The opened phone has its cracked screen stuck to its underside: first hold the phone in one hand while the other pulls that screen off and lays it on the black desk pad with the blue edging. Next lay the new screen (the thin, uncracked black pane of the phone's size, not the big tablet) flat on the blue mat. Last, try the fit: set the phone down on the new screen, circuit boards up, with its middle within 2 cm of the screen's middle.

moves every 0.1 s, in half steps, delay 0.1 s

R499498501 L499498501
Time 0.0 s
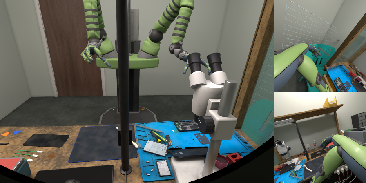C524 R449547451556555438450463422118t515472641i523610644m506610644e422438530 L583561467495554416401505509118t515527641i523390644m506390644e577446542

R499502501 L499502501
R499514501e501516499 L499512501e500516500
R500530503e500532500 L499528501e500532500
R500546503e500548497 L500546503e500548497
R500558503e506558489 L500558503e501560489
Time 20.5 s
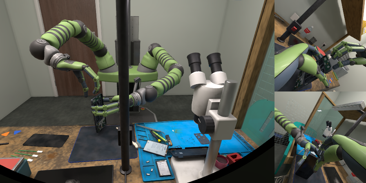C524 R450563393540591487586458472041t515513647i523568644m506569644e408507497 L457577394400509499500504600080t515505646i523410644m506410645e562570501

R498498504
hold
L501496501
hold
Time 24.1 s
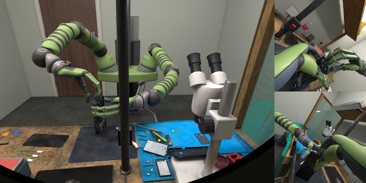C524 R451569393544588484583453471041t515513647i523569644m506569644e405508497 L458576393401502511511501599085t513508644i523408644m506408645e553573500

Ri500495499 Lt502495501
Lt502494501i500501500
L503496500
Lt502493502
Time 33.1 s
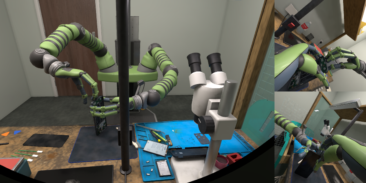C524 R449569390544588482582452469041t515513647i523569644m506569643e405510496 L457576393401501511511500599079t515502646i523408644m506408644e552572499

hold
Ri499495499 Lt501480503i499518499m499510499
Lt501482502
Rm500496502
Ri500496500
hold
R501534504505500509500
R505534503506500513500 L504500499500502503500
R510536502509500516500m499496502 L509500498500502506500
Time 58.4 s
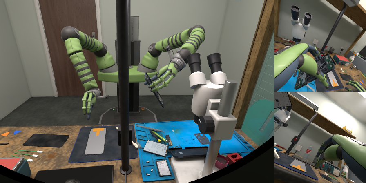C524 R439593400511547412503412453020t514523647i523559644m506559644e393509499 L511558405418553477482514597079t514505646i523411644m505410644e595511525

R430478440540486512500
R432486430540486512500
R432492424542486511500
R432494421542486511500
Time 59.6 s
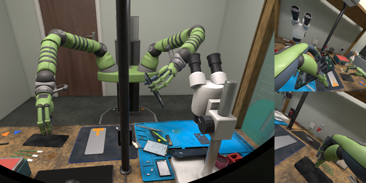C524 R410597372514589458529455415020t514523647i523559644m506559644e371522503 L511558404418553477482514597079t514505646i523411644m505410644e595511525

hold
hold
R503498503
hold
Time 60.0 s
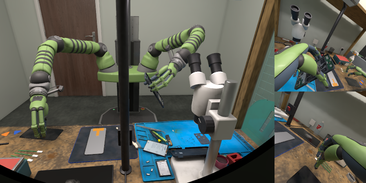C524 R407598371513591460529458414020t514523647i523559644m506559644e368529502 L511558405418553477482514597079t514505646i523411644m505410644e594511525

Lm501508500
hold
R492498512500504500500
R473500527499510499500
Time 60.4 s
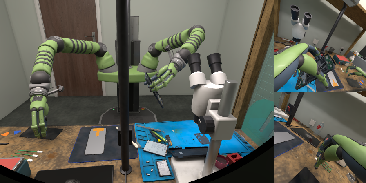C524 R407598371513591460529458414020t514523647i523559644m506559644e368529503 L511558404418553477482514597079t514505646i523411644m506410645e595511525

R455502543499514499500
R442508552500518497500e536404516
R445514547501516499500
R460522533
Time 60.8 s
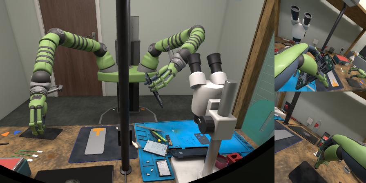C524 R400599378511590459522457412020t514523647i523559644m506559644e373513505 L511558405418553477482514597079t514505646i523411644m506410645e595511525

R478524523
R489524521500502500500
R496516525
R500508533t501500499
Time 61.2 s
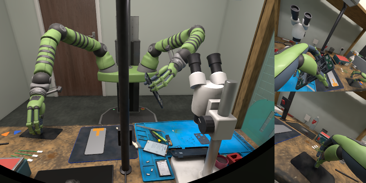C524 R396603382510590458519457412019t514525647i523559644m506559644e374510506 L511558404418553477482514597079t514505646i523411644m506410645e594511525

R502506538
R502506541501500501500t500496499
R501502540t500495500
R501498537t500494500
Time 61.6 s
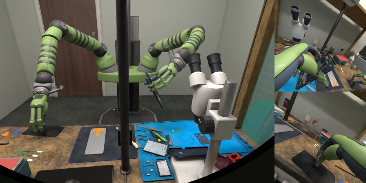C524 R396603388509590458519457412016t515527646i523559644m506559644e375505508 L511558405418553477482514597079t514505646i523411644m506410645e594511525

R501486528t500493500
R502472517
R502468509
Rt500501500
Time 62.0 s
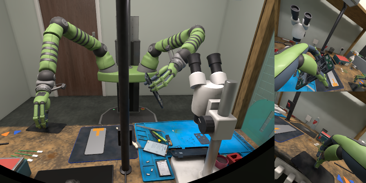C524 R396602392509591459519458411022t515522647i523559644m506559644e376502510 L511558404418553477482514597079t514505646i523411644m506410645e594511525

Rt500502500
hold
hold
R500498503499500499500i500501500m500501500
R497498511490500498500t500499500i500502500m500502500 L500494503500498500500
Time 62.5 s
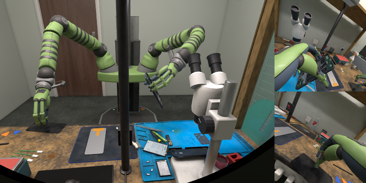C524 R396599392509591459519458411021t515523647i523559644m506559644e375500511 L511558404418553477482514597079t514505646i523411644m506410645e594511525

R490498522482500495500 L503490503500494503500
R485498537471500494500 L505482506498490507500
R482498546461500492500 L508478506498488510500
R480500553457502491500 L510472508498486513500
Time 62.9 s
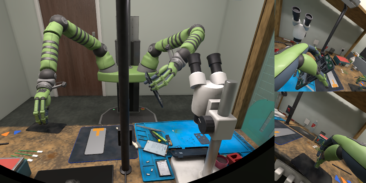C524 R395599394511586451518449416024t515522647i523561644m506560644e374499512 L511557405418552475479513597079t514505646i523411644m506410645e594509526

R479502554455502489500 L510470508496484514500
R479504554455500489500 L510468508495482515500
R479504551454500490500 L510466508495482515500
R479510548454500490500 L510466508496482517500
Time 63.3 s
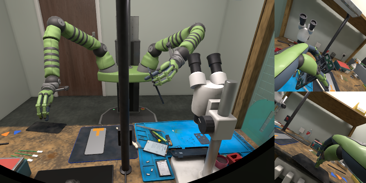C524 R391598403515567428514426434024t515522647i523561644m506561644e366504514 L513551405417543465467513594079t514505646i523411644m506410645e597507529

R478520544452500489500 L510466508498482515500e499478514
R478526541452500489500 L511466506498482515500t502484503m499508499e498476513
R478530538452500489500 L510466508496482514500e497478511
R478530536454500490500 L510468508495482515500e498484510
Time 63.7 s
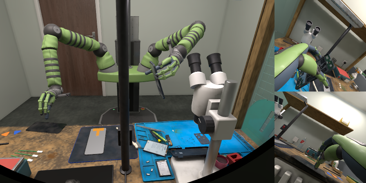C524 R387600410518544412509410457024t515522647i523561644m506561644e359519511 L515545405418535455456511589079t515505646i523411644m506410645e597503532

R478534533454500490500 L510470508496482514500e498486510
R479536522454500490500 L508470506496484514500e497486508
R482540510455500489500 L507474507498486513500
R487536501462500491500 L505480506498490510500
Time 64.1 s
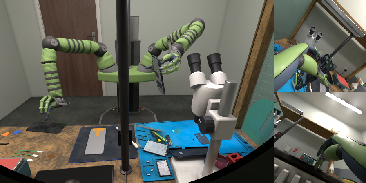C524 R384605414520517403503401483024t515522647i523561644m506561644e356539509 L517540406420527446446509584079t515505646i523411644m506411645e596500534

R492530497471500494500e500600494 L504484504498494507500e500496503
R495518497482500498500 L503490503
L501494501499498501500
hold
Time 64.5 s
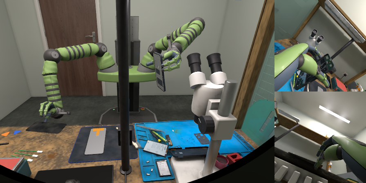C524 R382609413520500402500400500024t515522647i523561644m506561644e356552508 L517537406421523443443507582079t515505646i523411644m506411645e596499535

L500498503
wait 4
R501498501
hold
Lt500484503
hold
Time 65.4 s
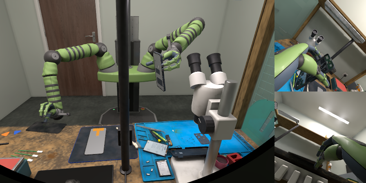C524 R382609413520500402500400500024t515522647i523561644m506561644e356552508 L517537406421523443443507582079t515505646i523411644m506411645e596499535

hold
R505498485
R509498468
R511496455
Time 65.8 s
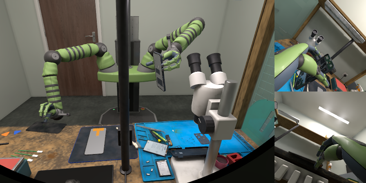C524 R383609411520500402500400500024t515522647i523561644m506561644e357553507 L517537406422523443443507582079t514504646i523411644m506411645e596499535

R509496457
R507496469
hold
hold
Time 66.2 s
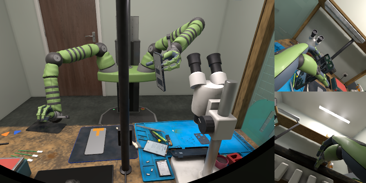C524 R384609405520500402500400500024t515522647i523561644m506561644e359555506 L517537406421523443443507582079t514504646i523411644m506411645e596499534

hold
Rt500503500i500496500m500497500
Rt500505500i500494500m500495500
Rt500505500i500494500m500495500
Rt500505500i500494500m500495500
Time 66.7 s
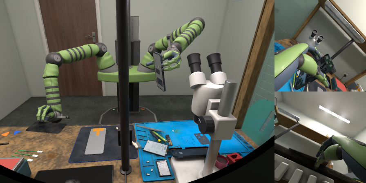C524 R384609405520500402500400500015t515526647i523555644m506556644e360555506 L517537406421523443443507582079t514504646i523411644m506411645e596499534

Rt500504500i500494500m500495500
Rt500504500i500494500m500495500
Rt500504500i500494500m500495500
Rt500499500i500499499m500495500
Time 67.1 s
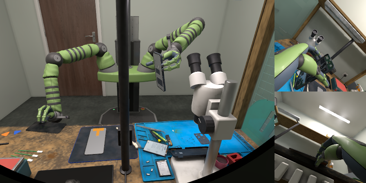C524 R384609405520500402500400500006t515529647i523550645m506551644e359555506 L517537406421523443443507582079t514504646i523411644m506411645e596499535

Rm500495500
Rt500509499i499493496m500498498
Rt501522498i497487494m500496496
Rt502530496i496483492m499493495
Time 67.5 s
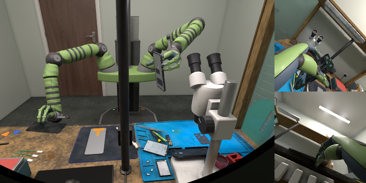C524 R384609405520500402500400500002t515531646i523548643m506549644e360555506 L517537406421523443443507582079t514504646i523411644m506411645e596499534

Rt502527497
Ri496481491m499490495
Ri496480491
hold
